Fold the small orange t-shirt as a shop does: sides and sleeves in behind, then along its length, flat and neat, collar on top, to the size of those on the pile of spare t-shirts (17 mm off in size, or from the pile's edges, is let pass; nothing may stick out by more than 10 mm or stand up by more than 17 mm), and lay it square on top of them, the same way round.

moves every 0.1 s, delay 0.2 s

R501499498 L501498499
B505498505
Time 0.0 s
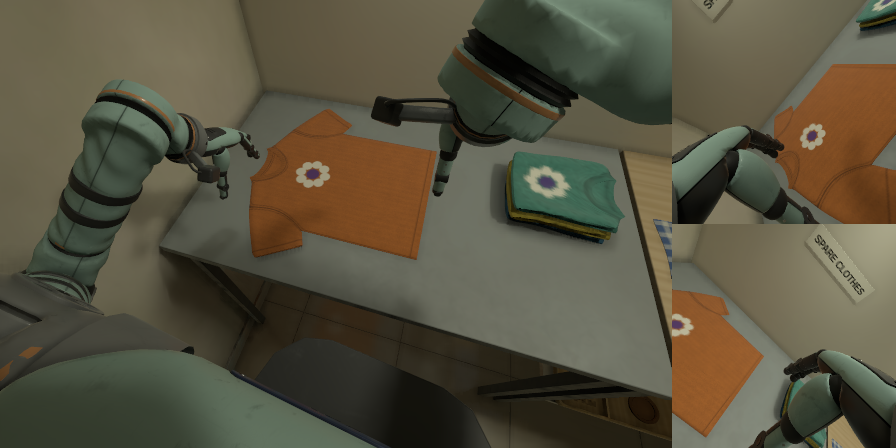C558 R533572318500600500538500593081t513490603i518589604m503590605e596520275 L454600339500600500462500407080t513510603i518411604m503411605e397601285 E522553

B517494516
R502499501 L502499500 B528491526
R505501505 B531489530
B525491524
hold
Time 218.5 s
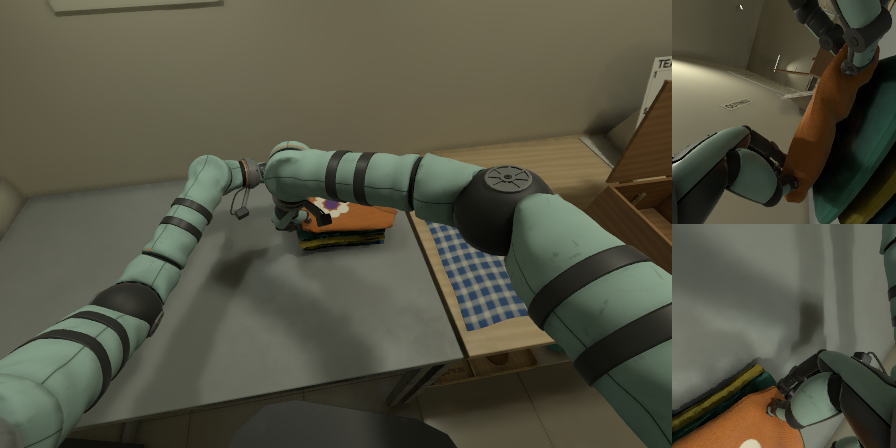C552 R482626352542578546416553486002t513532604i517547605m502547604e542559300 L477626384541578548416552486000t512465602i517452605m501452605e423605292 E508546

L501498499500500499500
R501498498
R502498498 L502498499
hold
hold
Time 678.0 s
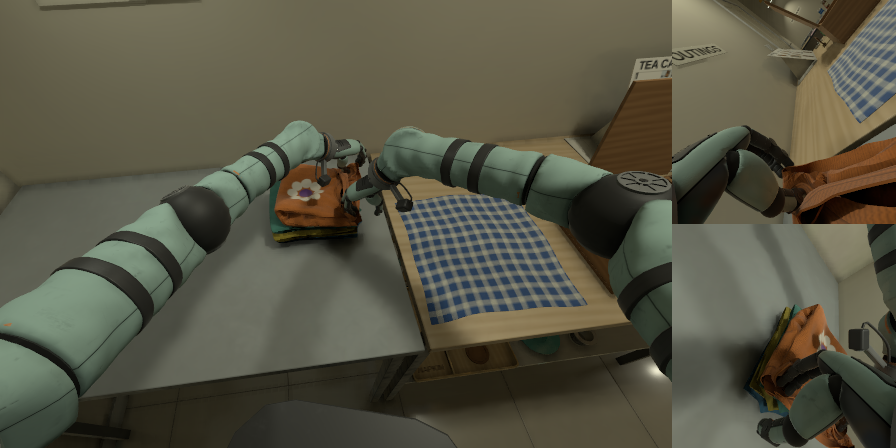C552 R516629361522597513404519521040t513513604i518566606m503565605e576562300 L511628400519593530418532453023t513480604i518445605m503444605e453577313 E508546

R504495499i500499499 L502493497501499499500
R504493499 L502492497501499498500
R503492499 L502491497t500501500i500496501m500496500
R502491499i500501500 L501490497501500499500t500508500i500490501m500490500
R502490499500500499500 L501489497t500509500
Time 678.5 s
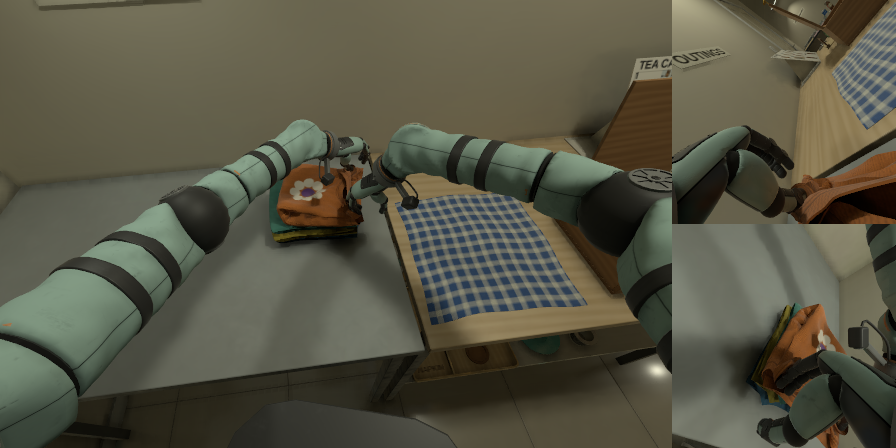C552 R518627361523596513404520521039t513513604i517564605m503565605e577560300 L512626400521592532419535453023t513480604i518445605m503444605e452577313 E508546

R502490499 L500489497501500499500t500509500
R502490499 L500489497t500503500e496496502
R501491499 L500490497500500499500t500499500e497495502
R500492499 L500492497e499497501
R500494498 L500493497501500499500e500499501
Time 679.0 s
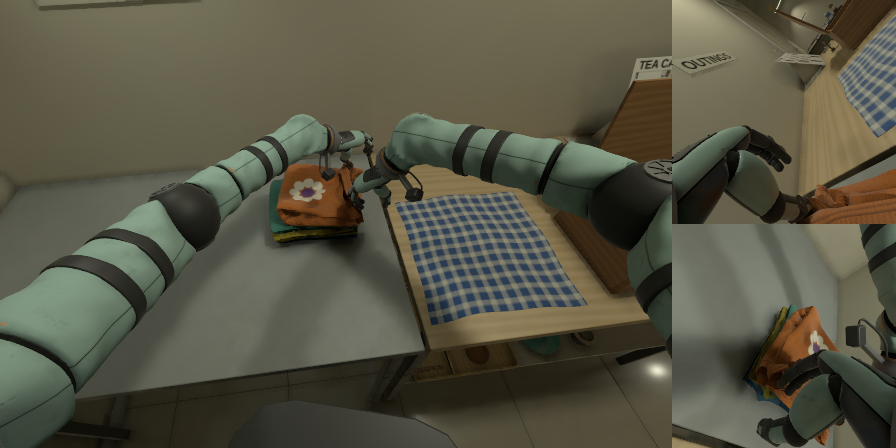C552 R519622362524596513404521521039t513513604i517565605m503565605e578557300 L513621400522592533419536453041t513489604i518435606m503435605e448576314 E508546

R500496498 L499494498e501499500
R500497499 Le503500500
hold
hold
hold
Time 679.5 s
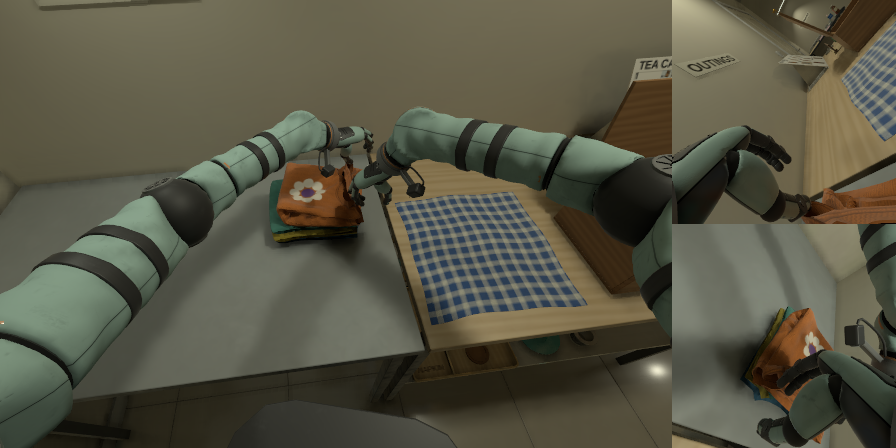C552 R519621362524596513405521521039t513513604i517565605m503565605e578557300 L513620400524591533420538454039t513487604i518435606m503434605e447576314 E508546

hold
hold
R499499499 L499497496
hold
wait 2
R501496499 L500496497
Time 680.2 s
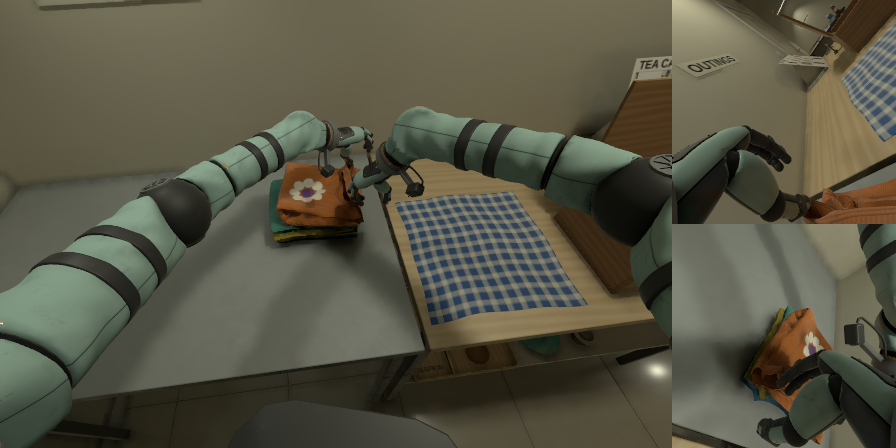C552 R519621362524596513405521521039t513513604i517565605m503565605e578557300 L513619400524591533420538454039t513487604i518435606m503434605e446576314 E508546

R501494499500501500500m500501500 L500493497500501501500
R500493498500502501500 L500490497
R500491498500502501500t500499500i500501500 L499488497499500501500
R501489499500502501500 L499487497499501501500
R501489499500503502500 L499486497499501501500
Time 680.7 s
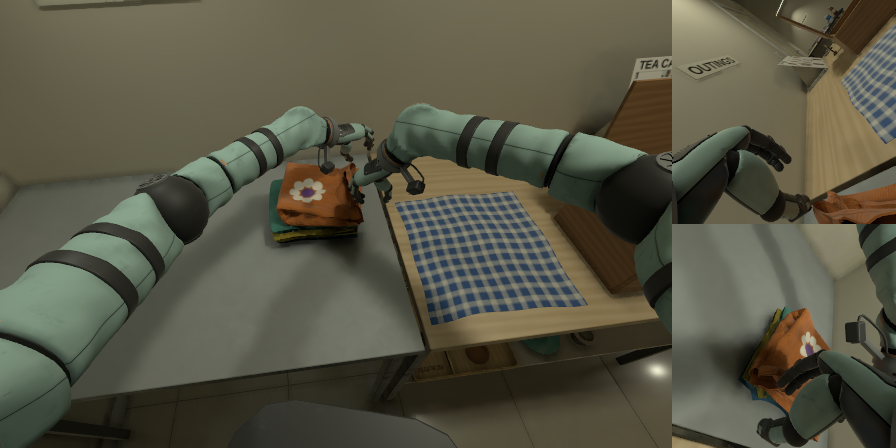C552 R519618362523596512405520523040t513513604i517565605m503566605e579555300 L513616400523592533419536454039t513487604i518435606m503434605e445574315 E508546

R501489499500503502500i500501500 L499487497499501501500
R501490500500504502500t500498500i500502500m500502500 L498489497499501502500
R500491500500506502500 L496492497499502502500
R499492501500508502500t500497500i500503500m500503500e499492501 L494493495499504502500
R499492502500509502500 L491494494498505502500
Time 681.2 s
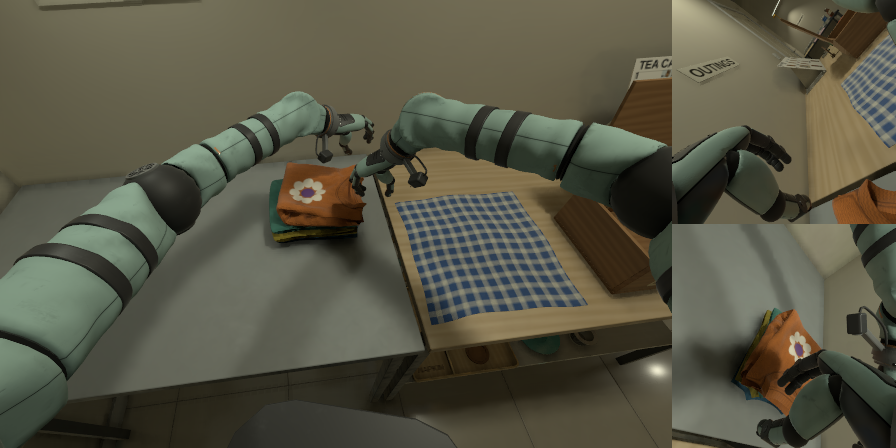C552 R519614362521597510406517530043t513512604i517567605m503567605e581553300 L512611399521593530417533456039t513487604i518435606m503434605e443570316 E508546

R499492502500509502500t500497500i500502500m501502500 L487494493498505503500
R498492503500510502500t500497500i500502500m501502500 L484494492498504503500
R497493504500510503500i500502500 L482495491498504502500
R497494504500509503500t500497500i500503500m500503500 L480496491498505502500
R497494504500509502500 L480496491498505503500
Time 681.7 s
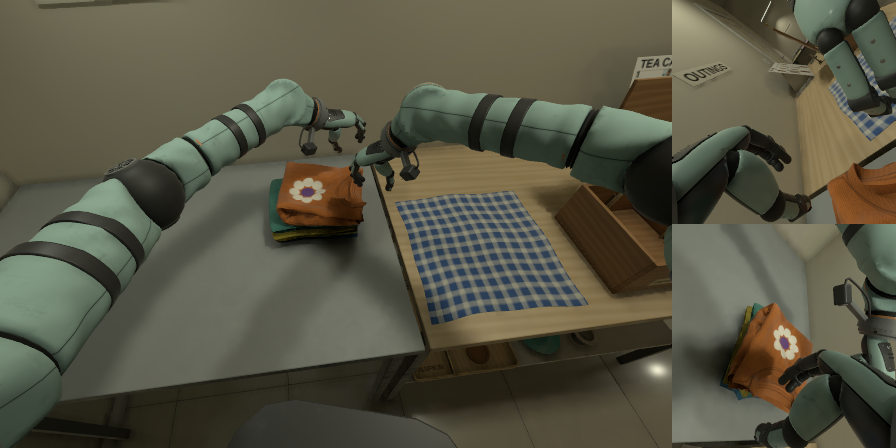C552 R518610364518598506413513547050t512508604i518570605m504570605e580548300 L504609396519595525412528462039t513487604i518435606m503434605e437569316 E508546

R497495504500510502500t500497500i500503500m500503500 L480496490498504503500
R497496504500510503500i500501500 L480497490498504503500m500501500e487496498
R497496505500509503500t500497500i500503500m500503500 L481497491498505503500e490495499
R497497504500510502500i500502500m500502500 L482497492498505502500
R496499503500511502500t500496500i500504500m500504500 L483499492498505502500
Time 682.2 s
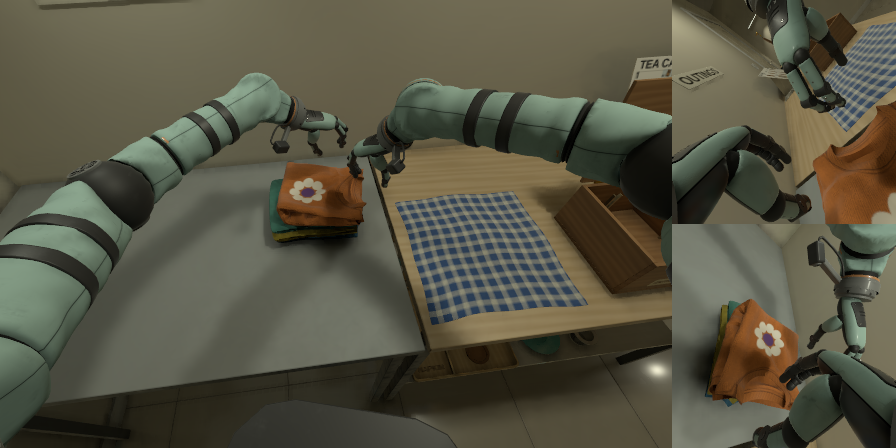C552 R516608368514599503422509562056t512505604i518573605m504574605e578546301 L493608392516597521407522469039t513487604i518435606m503435605e428568315 E508546

R496498504501512503500t500499500i500501500m500501500 L484499492498505502500t500499500i500501500
R495498505501512503500t500496500i500504500m500504500 L483499491499505502500
R494498504501512502500t500499500i500501500m500501500 L482500491499505502500
R493498504501512502500t500495500i500505500m500505500 L482500492499505501500
R493498504501513503500t500499500i500501500m500501500 L482501492499505501500
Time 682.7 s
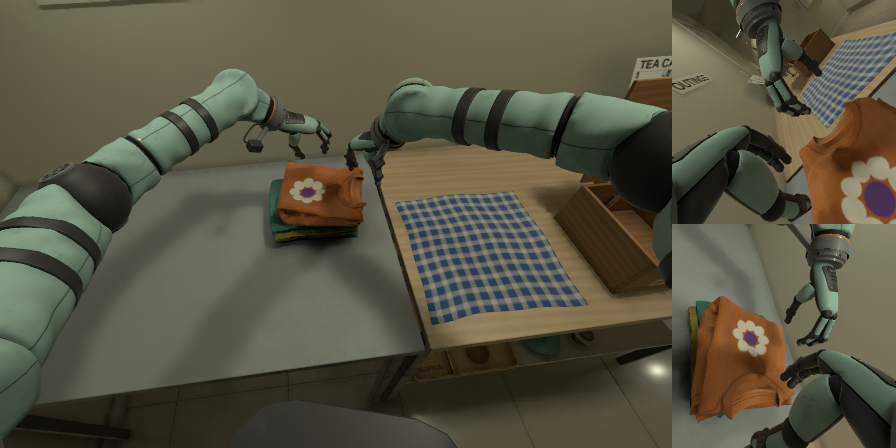C552 R513608371510599500437506578064t512501604i518578605m504578605e574544301 L483609388514598517404518477038t513486604i518436606m503435605e421568313 E508546

R493498504501513503500t500495500i500505500m500505500 L483502492498505502500
R492498504501512502500t500499500i500501500m500501500 L484501492498505502500
R493498504501512502500t500495500i500505500m500505500 L485502492499504502500
R493499504501512503500t500499500i500501500m500501500 L486502492499504502500
R494498504501512503500t501495500i500505500m500505501e485498501 L488502493499505502500
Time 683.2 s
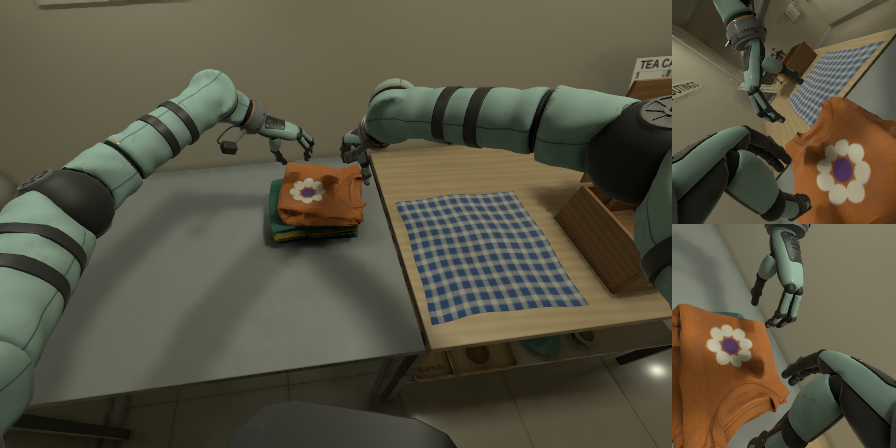C552 R509608374505600500458503591073t512497604i518582605m504582605e567543302 L474610384513598513402515486038t513486604i518436606m503435605e416569311 E508546

R495498503501512502500t501498500i500501500m500502500 L490503494499505502500
R495499502501510501500t500496499i500504499m500504500 L492504494499504502500
R496500502500508501500t500498500i500501500 L493506494
R496500502500507501500t500497499i500503499m500503500 L494507495500501501500
R497501501500506501500t500499500i500500501m500501500 L495508495500502501500
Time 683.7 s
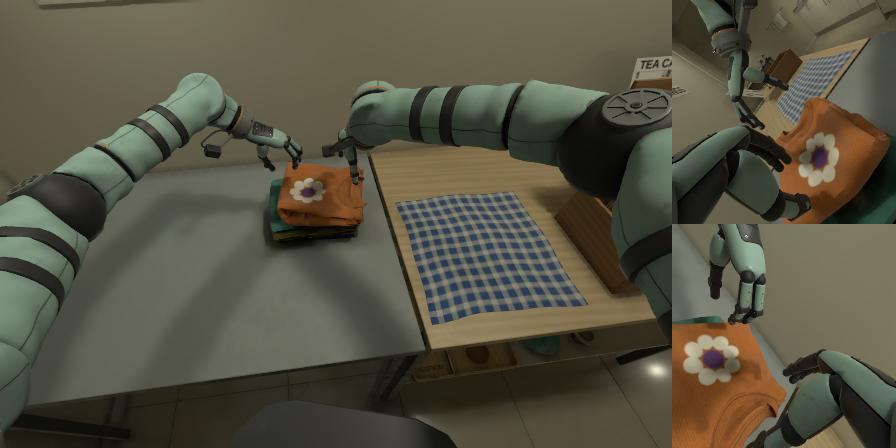C552 R505609376502600500477501597081t513492604i518587605m504587605e560542303 L468613381511599511401512493038t513486604i518436606m503435605e414570310 E508546

R498501501501505501500t500499500i500501500m500502500 L496507496
R499500500501504500500t500499500 L498506497
R499499500500503500500 L499504497500501501500
L500502497
R500499498500501500500
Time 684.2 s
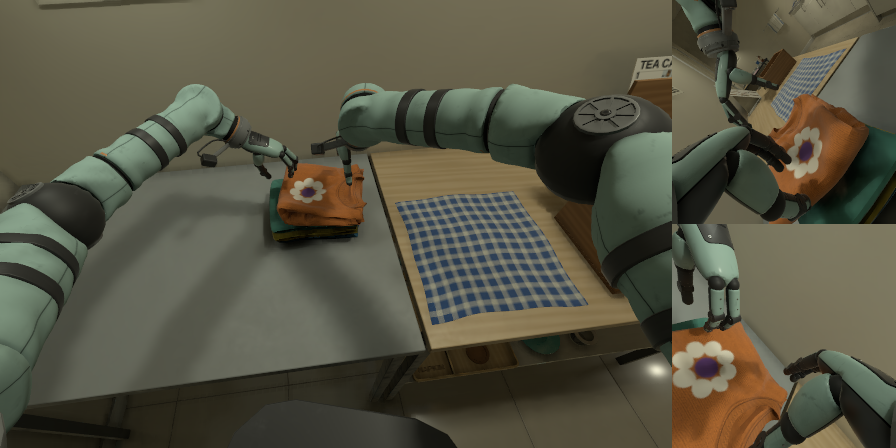C552 R504609378501600500486501599081t513490603i518589604m504589605e556543303 L466618380510599511401511495038t513486604i518436606m503435605e414572309 E508546

R501499498
hold
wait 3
R502498498 L501499499
hold
L501498499
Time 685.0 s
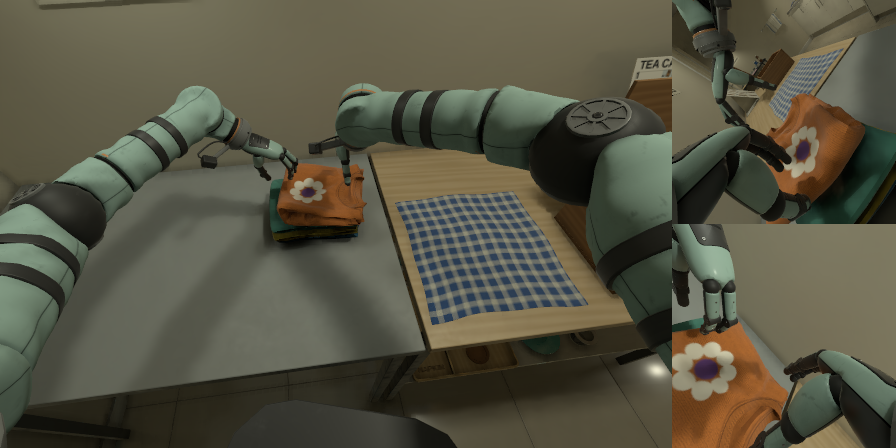C552 R504610378501600499487501599081t513489603i518589604m504589605e556543303 L466619380510599511401510496038t513486604i518436606m503435605e414572309 E508546

hold
hold
L501500498
L501502498
L501504499
L501505499499501500500
